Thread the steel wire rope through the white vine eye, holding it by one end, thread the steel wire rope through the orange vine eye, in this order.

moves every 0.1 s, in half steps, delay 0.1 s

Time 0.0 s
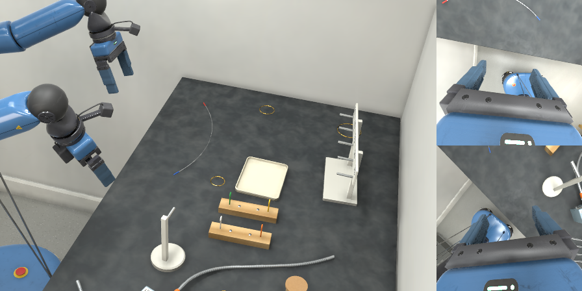C538 R446701485527592528565504424094e354669466 L447701576529595489474497404094e355670572

hold
B502500499
B506500497
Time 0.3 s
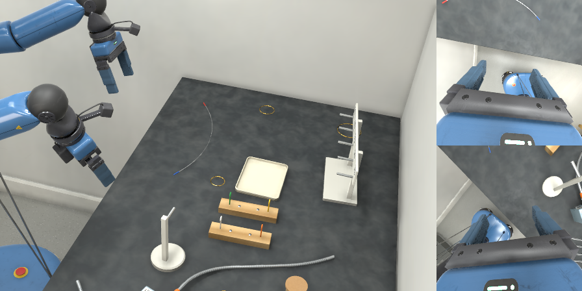C538 R446700485527592528565504424094e354669466 L447701576529595489474497404094e355670572

B511501495
B516502493
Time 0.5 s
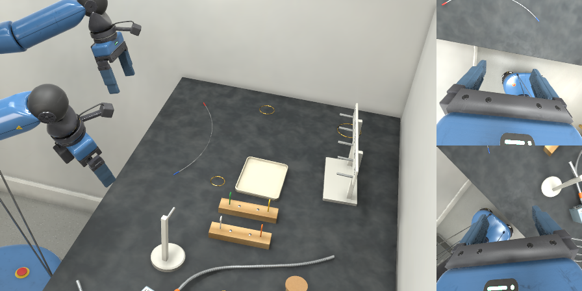C538 R448700484528592527564504423094e356669465 L449701575529595489473497404094e358670572

B521502490
B526502488
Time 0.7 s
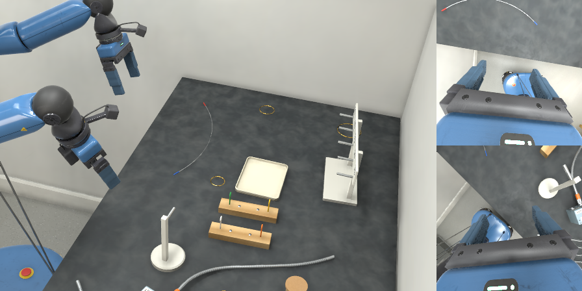C538 R452700482528592527563504422094e359669465 L455701573529595489472497404094e363670571

B530502486
B533502485
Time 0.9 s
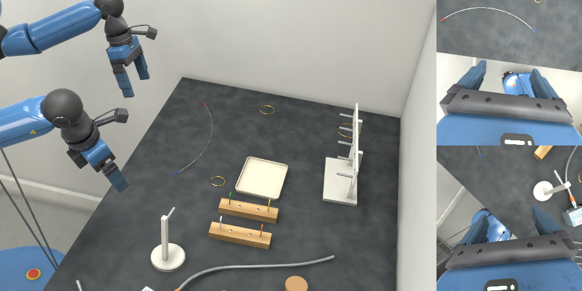C538 R458700479528592526561504421094e365669464 L463701570528595488470497405094e371670570

B535502484
B536503483
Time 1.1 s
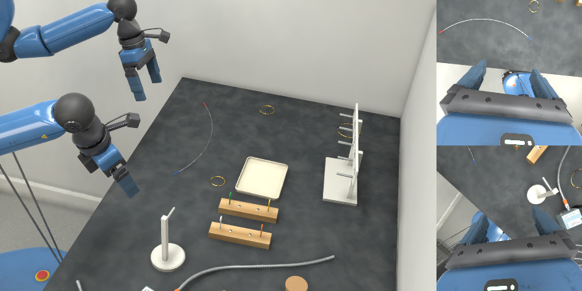C538 R465700475529592526559504420094e371669462 L471701566528595487467497406094e379670568

B537503483
B537503483
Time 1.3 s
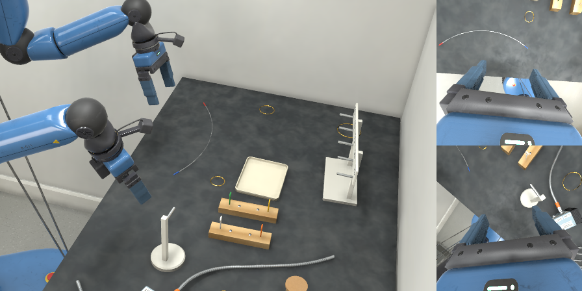C538 R470701472529592525558504418094e374669462 L479701563528595487465497406094e384670567

B536502484
B533502484
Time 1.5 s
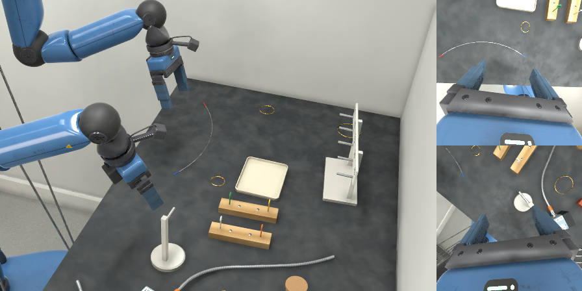C538 R479701467530592524555504417094e384669459 L490701558527595486462497407094e398670564

B531502485
B527503487
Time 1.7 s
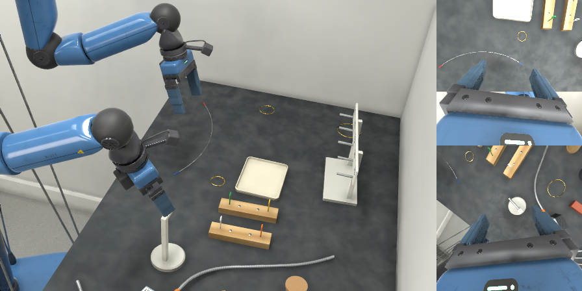C538 R484701463531592523553504415094e389669457 L498701553527595485460497408094e406670562

B523502490
B518501492
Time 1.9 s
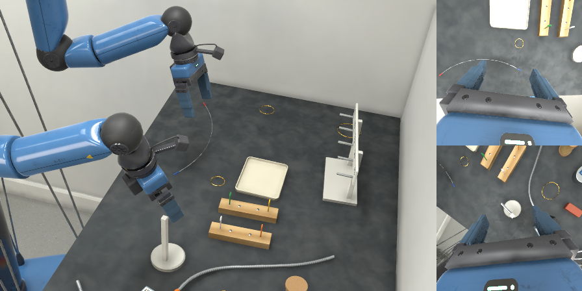C538 R489701460531592523552504414094e394669456 L504701550526595485459497409094e412670561

B514501494
B508501496
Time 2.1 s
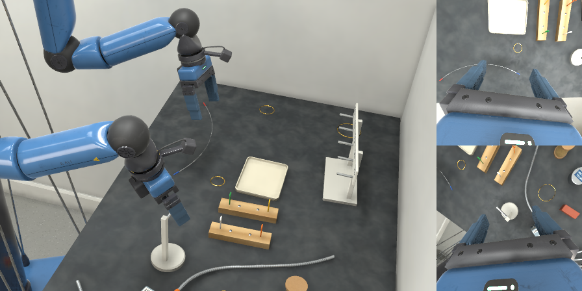C538 R491701458531592523551504414094e396669455 L507701548526595485458497409094e416670560

hold
hold
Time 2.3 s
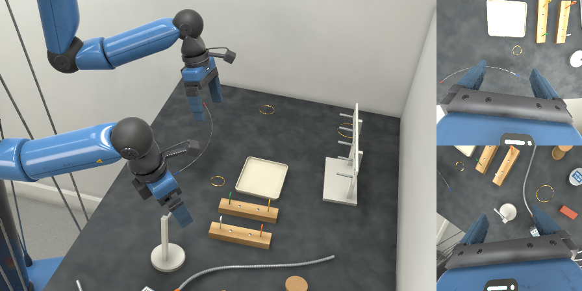C538 R492701458531592523551504414094e397669455 L508701548526595485458497409094e416670559

hold
hold
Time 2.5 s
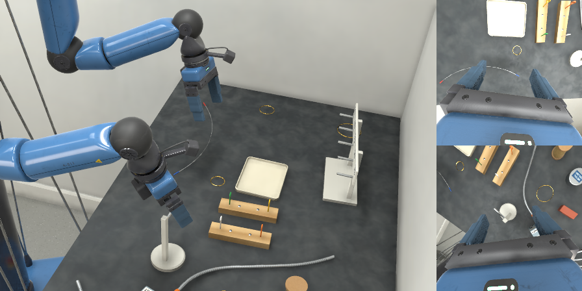C538 R491700458532592523551504414094e397669455 L507701548526595485458497409094e416670559

hold
hold
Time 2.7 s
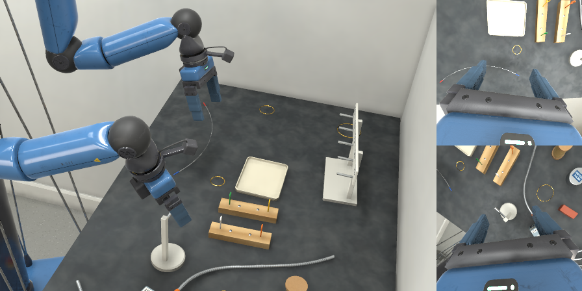C538 R491700458532592522551504414094e397669455 L507701548526595485458497409094e416670559

R501488484496504498500 L501500514510520494476
R499470468490510492500 L499500530519542487500
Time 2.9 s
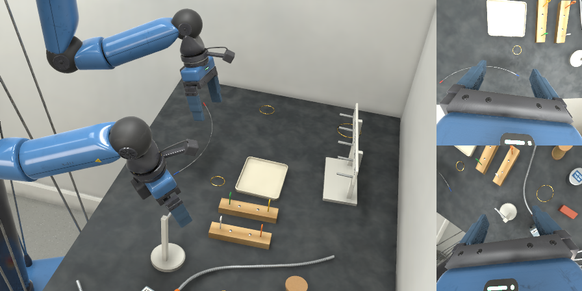C538 R492700456532592521550502413094e397669455 L508701549527595486452501412094e416670559

R498454450483516487500 L498498538525556483500
R499440436479520485500 L498496544531562483500
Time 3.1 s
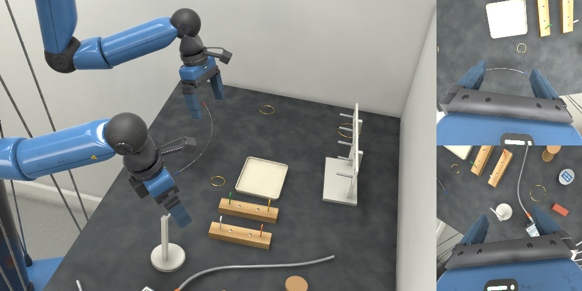C538 R492695451538592513544495411094e395669455 L508701553530595489435512425081e414670559

R499432426479524483500 L498498546535564483500
R499430422479524481500 L500500546535564483500
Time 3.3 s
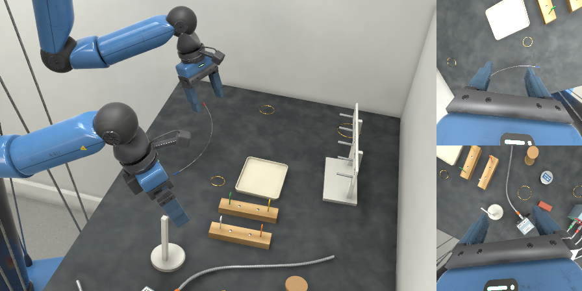C538 R492687443545589503536485408094e394669455 L507701558534594493420525445070e412669559

R499430424483522483500 L502500546537564486500
R499432428487520487500 L502498546539564488500
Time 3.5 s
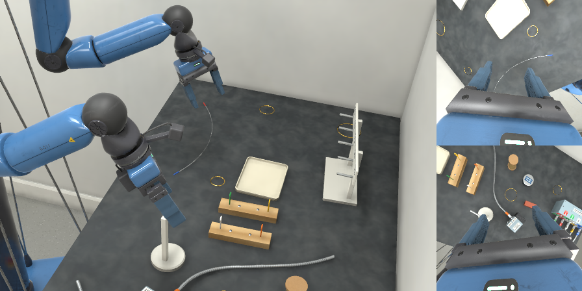C538 R492679435551586493526477406094e394669454 L507701564538593497411535470070e409669559

R497436432492520492500 L500498546540564490500
R497438434496518496500 L498502546540564492500
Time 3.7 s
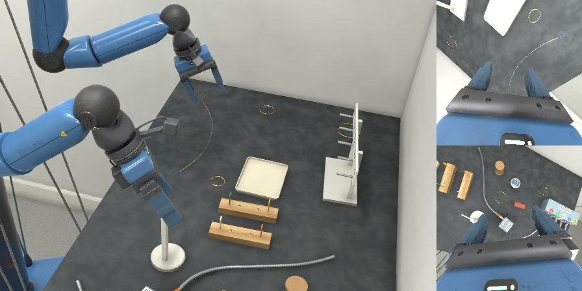C538 R491672427553584486518473405094e397668453 L507700569541591502409541498070e407669558

R497438436496516496500 L500504546540564494500
R496442440498516496500 L500504546542564496500
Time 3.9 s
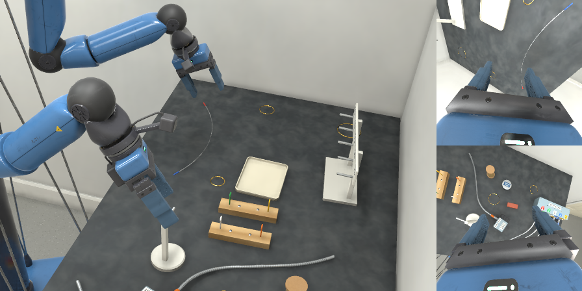C538 R491665420553583482512472405094e402668450 L507701574544590505413542526070e405669558

R496452450498512498500 L498508546542562500500
R497464464498508500500 L498512546542562502500
